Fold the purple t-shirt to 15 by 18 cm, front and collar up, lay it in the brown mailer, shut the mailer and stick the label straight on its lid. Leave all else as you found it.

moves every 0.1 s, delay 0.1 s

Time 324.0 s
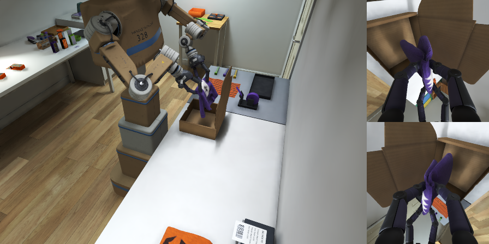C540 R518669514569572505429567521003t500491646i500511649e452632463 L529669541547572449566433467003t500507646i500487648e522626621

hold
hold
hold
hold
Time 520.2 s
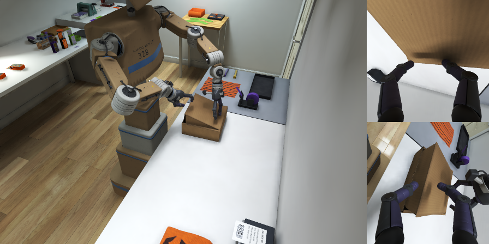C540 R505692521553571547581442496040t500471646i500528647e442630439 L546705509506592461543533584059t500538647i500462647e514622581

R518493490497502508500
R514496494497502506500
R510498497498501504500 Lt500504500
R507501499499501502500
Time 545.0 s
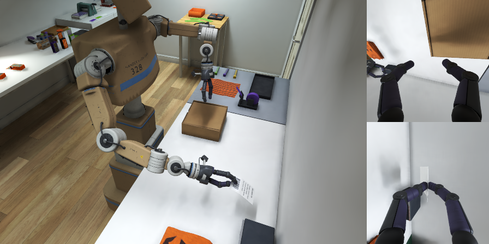C540 R547693392595528488527404490000t500493645i500505646e428662422 L530674510505592460542534584060t500539646i500462647e529618589

B486546500
B489536500
R499499499 B492524500
B496512500
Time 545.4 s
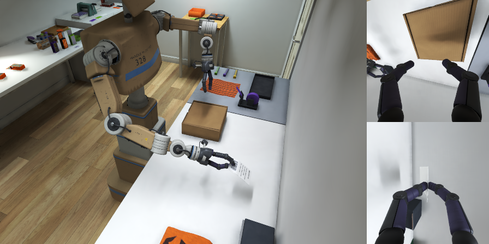C540 R548693413595528488527404490000t500493645i500505646e429662442 L532674531505592460542534584060t500539646i500462647e530618609

hold
hold
hold
hold
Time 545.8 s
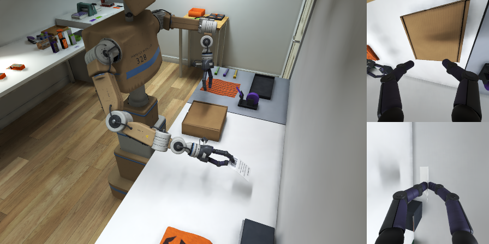C540 R548693415595528488527404490000t500493645i500505646e430662445 L532675533505592460542534584060t500539646i500462647e530618612

hold
hold
hold
R495498508 L499499501500501500500
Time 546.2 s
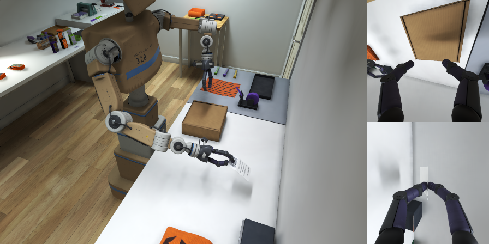C540 R548693416595528488527404490000t500493645i500505646e429662445 L532674533505592460542534584060t500539646i500462647e530618612

R490497515 L499499501500502500500e500496501
R487496519500500501500 L499498502500502500500e501491501
R487496521 L500498502500502500500e501491499
R487498523 L500499501501503501500e500494498
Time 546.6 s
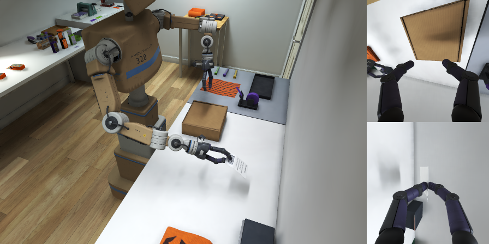C540 R545692420595529488528404490000t500493645i500505646e424665445 L531674533504592460544534583060t500539646i500462647e531616612

R487496523500499500500 L500498500500503501500e500494499
R486498526501499501500 L500499500500503500500e500494499
R486497527 L500498501500503500500e501494498
R486498529500499501500 L500499500501504500500e499493497
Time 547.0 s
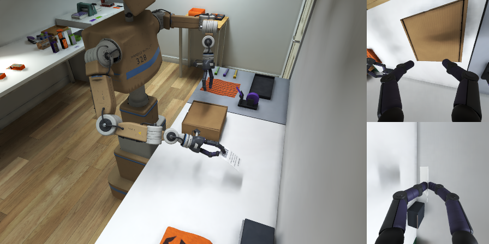C540 R540692429595530489529405489000t500493645i500505646e417668446 L532674533502592461547534582060t500539646i500462647e531613612

R487498530500499501500 L501499500501504501500e500493496
R487497530 L501498499500504501500
R487497532501500501500e495504506 L501498499500504500500e499493496
R487498534e492508509 L500499498501504500500e499492494
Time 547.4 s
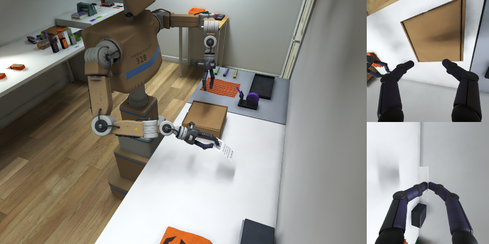C540 R534692441594532489530405489000t500493645i500505646e411671449 L532674532499592462551533579060t500539646i500462647e530611611

R488498534500499501500e493509512 L501499497501504500500e498492493
R489499535500499501500 L501499497501504501500e498494492
R490498536500499501500 L502498497500504501500
R491498536501499501500 L502499497500504500500e498492494
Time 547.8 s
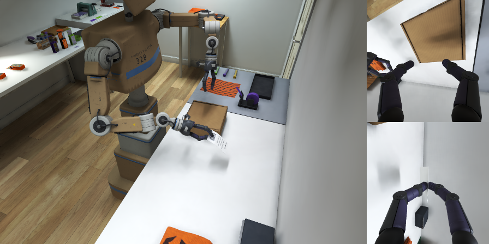C540 R529692455594534490533406488000t500493645i500505646e407674453 L533675531496593463555533577060t500539646i500462647e530608609

R492498536501499502500 L502499497500504500500e497492492
R492498535 L502498496501504501500e497493490
R493498535500500501500 L502498496501504501500e496493488
R494499535500500501500 L502499496501504500500e497495490
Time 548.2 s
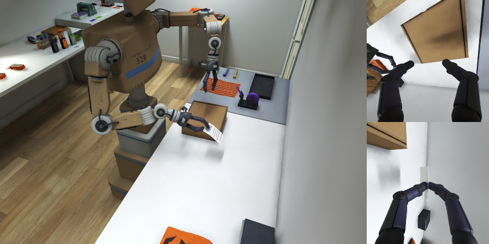C540 R526691470593536492535407488000t500493645i500505646e405679461 L534674529493593464560533573060t500539646i500462647e529605606

R496499536500500501500 L502499496500504500500e496496489
R497499535500500501500 L502499495500504500500e496498488
R498500535500500501500 L502499495500504500500
R499500535501500501500 L502500494501503500500
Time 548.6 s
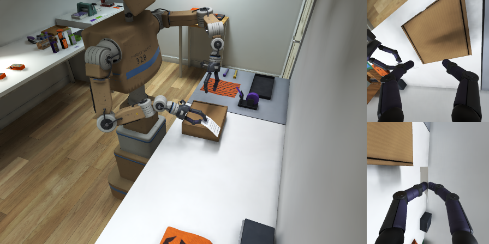C540 R524692484592538492537408487000t500493645i500505646e406683472 L535675527490593466564532570060t500539646i500462647e528603602

R500501534501500502500 L501501494
R501501533 L501503492500501500500
R501501532500500501500 L501506491
R502502531500500501500 L501509489
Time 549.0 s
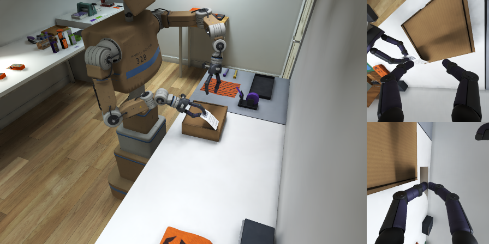C540 R524693498592540492538409487000t500493645i500505646e409686485 L536675524489594467566532568060t500539646i500462647e526603597

R503501530500500501500 L501510489
R503501528500500501500 L501510489
R503501527 L500510489
R504501525501500501500 L500510489
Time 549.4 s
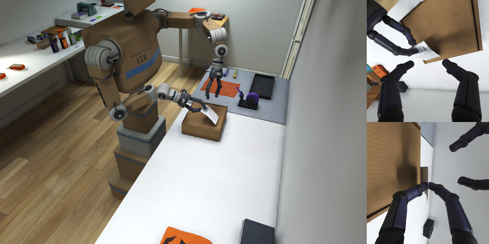C540 R526694511591541493540409487000t500493645i500505646e412686496 L538680519488594467566532568060t500539646i500462647e523605591

R504501522 L500509490
R504500521500500501500e514497509 L500508490
R503500518e516497502 L500507492
R501500511e511498500 L500504496
